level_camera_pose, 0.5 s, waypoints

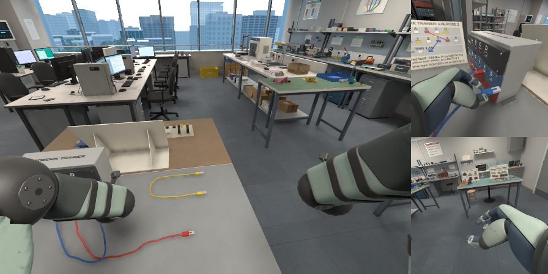R 391 390 379, 17 56 81, 98 1 -21, 19, tips 13 17 104, 13 61 105, 5 36 62, -8 34 56. L -363 497 423, -9 64 76, 99 0 12, 3, tips 13 -29 104, 14 -49 105, 6 -38 53, -8 -36 47. Base. Camera 1517, 0 52 85, 100 0 0
R598598345517556581598501479019t500500500i500500500m500500500r500500500 L409624356491564576599500512003t500500500i500500500m500500500r500500500 B500500500

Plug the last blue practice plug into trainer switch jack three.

Rr500500501 L384624341488570570598500517000t502484494i502516493r500501501
